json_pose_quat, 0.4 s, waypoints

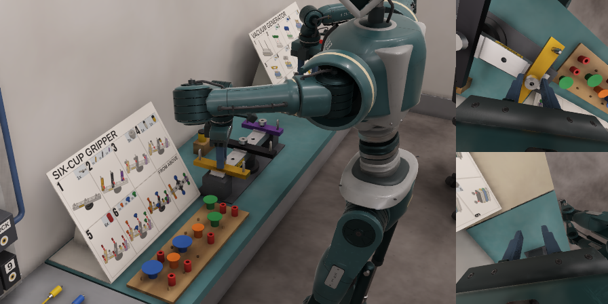R 326 -359 172, 0 -1 -100, -98 17 0, 39. L 383 135 102, -1 0 -100, -33 95 0, 35. Base. Camera -351 1486 1027, 40 -76 -50, -88 -47 0
{"right": {"position": [0.326, -0.359, 0.172], "rotation": [0.003, 0.643, -0.766, 0.001], "gripper": 0.039}, "left": {"position": [0.383, 0.135, 0.102], "rotation": [0.003, 0.166, -0.986, 0.000], "gripper": 0.035}, "base": [0.000, 0.000, 0.000]}

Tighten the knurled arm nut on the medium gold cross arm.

{"right": {"position": [0.326, -0.358, 0.172], "rotation": [0.006, 0.643, -0.766, 0.000]}, "left": {"rotation": [0.003, 0.595, -0.804, -0.003]}, "base": [-0.001, 0.000, 0.000]}
